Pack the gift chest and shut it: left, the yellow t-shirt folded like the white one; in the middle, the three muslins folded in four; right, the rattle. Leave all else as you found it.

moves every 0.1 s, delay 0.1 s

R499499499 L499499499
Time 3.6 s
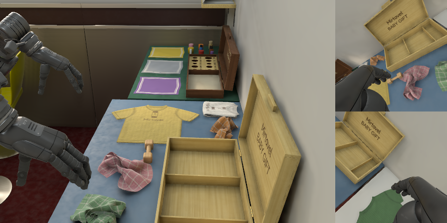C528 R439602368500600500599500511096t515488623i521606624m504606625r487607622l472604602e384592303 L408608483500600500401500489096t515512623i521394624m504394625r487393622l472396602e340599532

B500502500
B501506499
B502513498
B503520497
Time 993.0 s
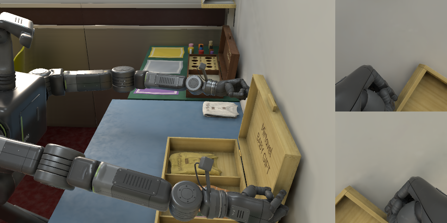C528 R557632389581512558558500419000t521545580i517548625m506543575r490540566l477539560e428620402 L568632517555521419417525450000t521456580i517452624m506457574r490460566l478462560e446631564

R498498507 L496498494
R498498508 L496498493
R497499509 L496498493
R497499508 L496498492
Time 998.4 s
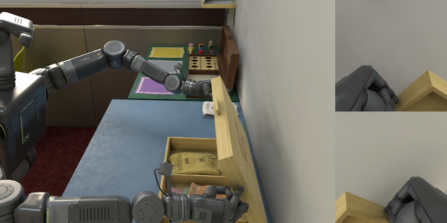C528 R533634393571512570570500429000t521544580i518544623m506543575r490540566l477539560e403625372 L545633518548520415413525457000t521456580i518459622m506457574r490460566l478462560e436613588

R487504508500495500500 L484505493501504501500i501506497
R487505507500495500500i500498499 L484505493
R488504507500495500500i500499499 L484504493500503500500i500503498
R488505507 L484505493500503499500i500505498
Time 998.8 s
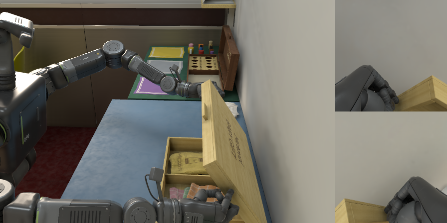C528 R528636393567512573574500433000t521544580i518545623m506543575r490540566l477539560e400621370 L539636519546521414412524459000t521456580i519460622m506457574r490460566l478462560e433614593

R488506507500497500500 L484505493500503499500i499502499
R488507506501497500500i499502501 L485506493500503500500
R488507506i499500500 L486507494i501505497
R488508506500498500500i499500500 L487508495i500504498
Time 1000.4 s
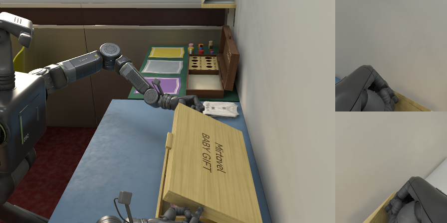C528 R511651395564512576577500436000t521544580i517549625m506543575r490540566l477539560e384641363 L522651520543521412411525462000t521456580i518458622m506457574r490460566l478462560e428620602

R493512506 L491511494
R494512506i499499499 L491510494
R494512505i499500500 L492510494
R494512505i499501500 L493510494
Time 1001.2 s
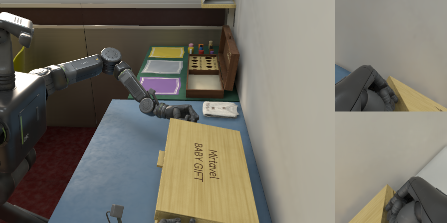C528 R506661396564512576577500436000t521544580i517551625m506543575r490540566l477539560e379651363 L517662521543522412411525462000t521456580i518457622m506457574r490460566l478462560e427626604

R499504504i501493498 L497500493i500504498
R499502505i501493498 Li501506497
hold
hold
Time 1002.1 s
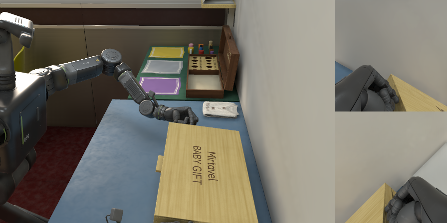C528 R505664395564513576577500436000t521544580i517548625m506543575r490540566l477539560e379652363 L517664521543522412411524462000t521456580i520459621m506457574r490460566l478462560e427627604

R498503504 L495501493i502508496
R498504504 L496501494i501505497
R498505505 L496502494i501505497
R498505505 L496502494
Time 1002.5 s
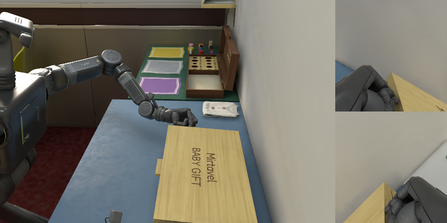C528 R505665395564512576577500436000t521544580i517547624m506543575r490540566l477539560e378653363 L516666521543522412411524462000t521456580i519460621m506457574r490460566l478462560e427628604

R497505505 L496502493
R498505505 L497501493
R498504504 L496500493i501506497
R498504504 L496500493
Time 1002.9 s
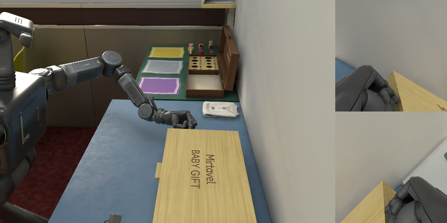C528 R504667395564512576577500436000t521544580i517547624m506543575r490540566l477539560e378654364 L515668521543522412411525462000t521456580i519459621m506457574r490460566l478462560e427630604

R498504504 L496502494
R499505505 L497503494i502507497
R499506505i500496498 L497504494
R499506505 L497506494
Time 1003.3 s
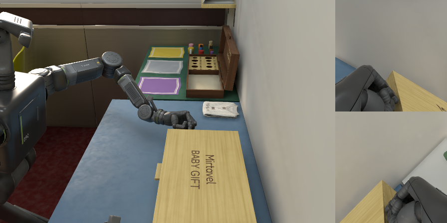C528 R504669395564512576577500436000t521544580i517547624m506543575r490540566l477539560e378655364 L515668521543521412411525462000t521456580i518459622m506457574r490460566l478462560e427631604

R499505505i500497499 L497506493
R499505505 L497504493
R499505505 L497503493i501505497
R500505505i500498499 L497503493
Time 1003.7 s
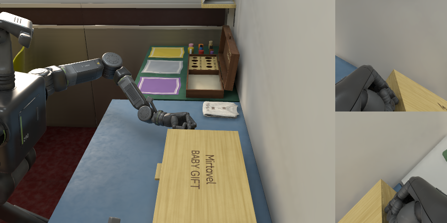C528 R503670395564512576577500436000t521544580i517546624m506543575r490540566l477539560e378655364 L515670521543521412411525462000t521456580i519460621m506457574r490460566l478462560e427631603

R500504505i500498499 L497503493i501503498
R500504505 L497503493i500502499
R499505505 L497502493i500503499
L497502493i499501499
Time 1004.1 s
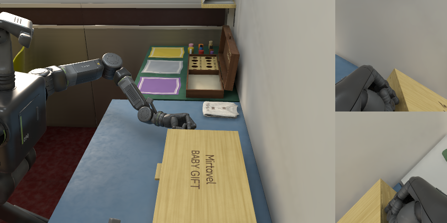C528 R503671395564512576577500436000t521544580i518546624m506543575r490540566l477539560e378655364 L515671521543521412411525462000t521456580i519461620m506457574r490460566l478462560e427632603

R500504504i500499500 Li500501499
R500504504 L499502494i500501499
Ri500500499 Li499500500
Ri500500499 L498501493i499500500
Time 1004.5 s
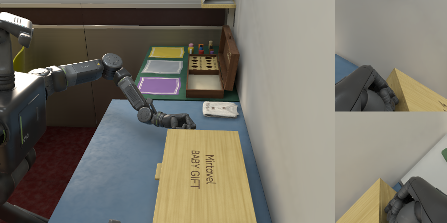C528 R503671395564512576577500436000t521544580i517546624m506543575r490540566l477539560e378655364 L515672521543521412411525462000t521456580i519461620m506457574r490460566l478462560e427632603

hold
Ri500499500
hold
Ri500498500 L498501494
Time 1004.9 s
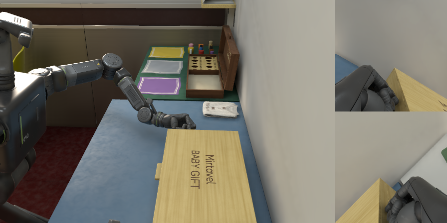C528 R503672395564512576577500436000t521544580i517548624m506543575r490540566l477539560e378656364 L514672521543521412411525462000t521456580i519461621m506457574r490460566l478462560e427632603

R500502500i499501500 L498501498i499500500
R498501495i500499500 L498500503
R496498488i500497499 L498497511
R492494483i500499500 L496493518i498497501
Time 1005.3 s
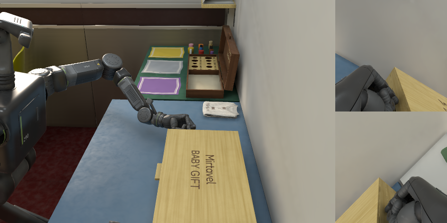C528 R503672394563512576577500436000t521544580i517548624m506543575r490540566l477539560e378652363 L514672522542522412410525463000t521456580i519460621m506457574r490460566l478462560e426633605

R487487484i500501500 L491487521i498494503
R483482487 L487481520i499494503
R480477490 L483476518i499496502
R478473492 L480473516
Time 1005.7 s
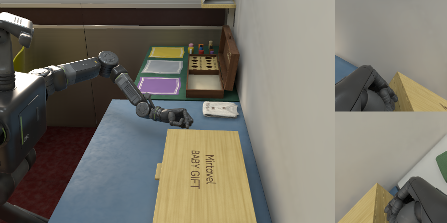C528 R498667387563512576577500436000t521544580i518546624m506543575r490540566l477539560e372644359 L510666530542522412410525463000t521456580i517453624m506457574r490460566l478462560e418629612

R477473494i500502501 L479473514e478486517
R477473495 L480473513
R479474496 L481474511
R479474496 L481474510
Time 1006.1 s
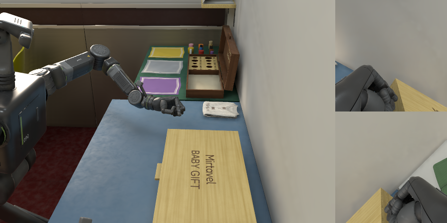C528 R490657385564512576577500436000t521544580i518547624m506543575r490540566l477539560e365638357 L503657535542522412410525463000t521456580i517453624m506457574r490460566l478462560e411625618

R479474497 L480474510
R479474498 L480475509
R481476499 L482477508
R484480500 L484480506
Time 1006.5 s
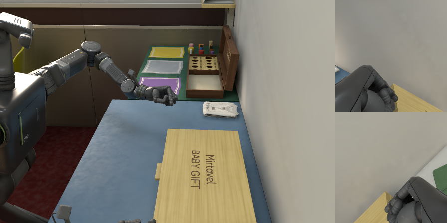C528 R481646383564512576577500436000t521544580i518548625m506543575r490540566l477539560e355631357 L495646539542522412410525463000t521456580i517453624m506457574r490460566l478462560e400623624

R488485500 L488485504
R492490500 L492489502
R496495501
hold
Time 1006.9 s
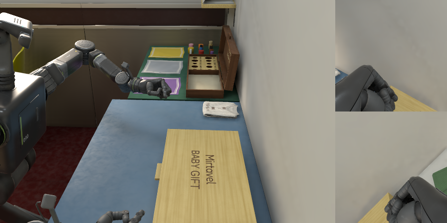C528 R476640383563512576577500436000t521544580i518548625m506543575r490540566l477539560e350628357 L490640540542521412410525463000t521456580i517453624m506457574r490460566l478462560e394622626

hold
hold
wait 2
L500499502
R500499501 L500500503
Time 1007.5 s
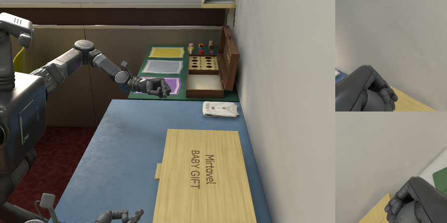C528 R476640383563512576577500436000t521544580i518548625m506543575r490540566l477539560e349628357 L490640540542521412410525463000t521456580i517453624m506457574r490460566l478462560e394622626

L500500502
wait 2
Rt500500502i499502501
Rt499500513i498515503m500501509r500499504l500500501
Rt497485535i500536504m499508529r500500523l501497512
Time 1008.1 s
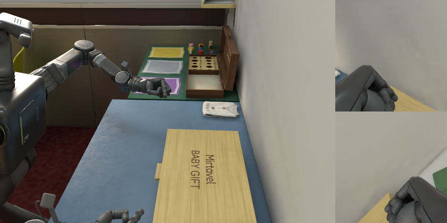C528 R476640383563512576577500436000t521544582i517549625m506543575r490540566l477539560e350628357 L490640541542521412410525463000t521456580i517453624m506457574r490460566l478462560e393622626

Rt495458541i501549500m498536546r498525549l499508536
Rt495447526i504544496m498558537r497552549l494539546
Rt498464508i502525496m499551518r498563527l493561529
Rt499482499i503513497m500526503r500537506l496554504
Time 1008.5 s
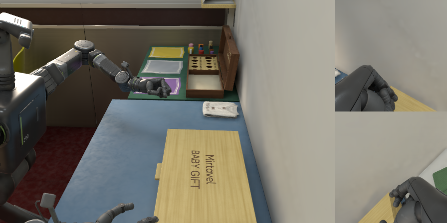C528 R476640383563512576577500436078t516500625i519597627m504589625r487576622l474562607e350628357 L490640541542521412410525463000t521456580i517453624m506457574r490460566l478462560e393622626

Rt500492498m500510499r500516498l501523495
Rr500507499l501510495
Rm500502500
Lt500500501i500497501
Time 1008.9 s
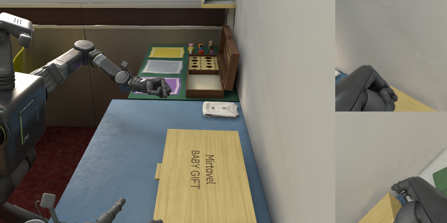C528 R476640383563512576577500436096t516488623i521604625m504606625r487605622l473602603e350628357 L490640541542521412410525463000t521456580i517453624m506457574r490460566l478462560e393622626

Lt500500513i499484504m500499510r500501503
Lt498514535i500469505m499492529r500501521l501502512
Lt495542541i502452500m498465546r498477548l499492536
Lt495551527i504464498m498446537r497442549l494461547
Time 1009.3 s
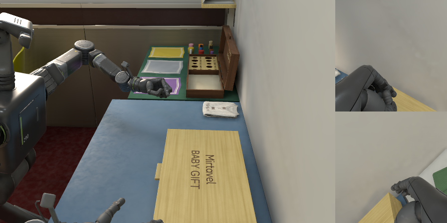C528 R476640383563512576577500436096t515488623i521604625m504606625r487607622l472604602e350628357 L490640541542521412410525463006t519462607i517429629m505453597r490462582l479464568e393622626

Lt497540507i504473495m499453518r498441529l493439529
Lr500463506l496450506
Lt500508498m500487500r500483498l500475494
Lr500491499l501489495
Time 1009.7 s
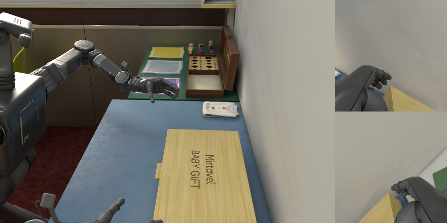C528 R476640383563512576577500436096t515488623i521604625m504606625r487607622l472604602e350628357 L490640541542521412410525463096t515509624i521396625m504401626r487402623l471407608e393622626

Lr500494499l500493496
hold
hold
hold
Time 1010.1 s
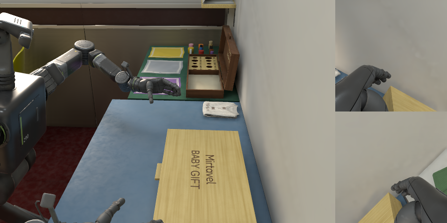C528 R476640383563512576577500436096t515488623i521604625m504606625r487607622l472604602e350628357 L490640541542521412410525463096t515513623i521394624m504394626r487393622l472397603e393622626

hold
hold
hold
hold
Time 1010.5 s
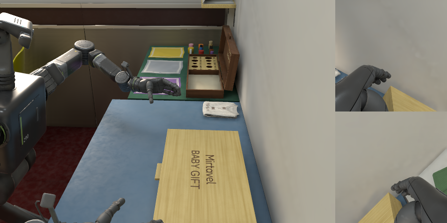C528 R476640383563512576577500436096t515488623i521604625m504606625r487607622l472604602e350628357 L490640541542521412410525463096t515513623i521394624m504394626r487393621l472397603e393622626

hold
hold
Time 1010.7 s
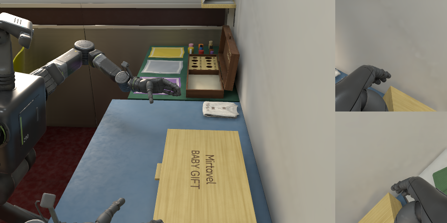C528 R476640383563512576577500436096t515488623i521604625m504606625r487607622l472604602e350628357 L490640541542521412410525463096t515513623i521394624m504394626r487393621l472397603e393622626

hold
hold
hold
hold
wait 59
done
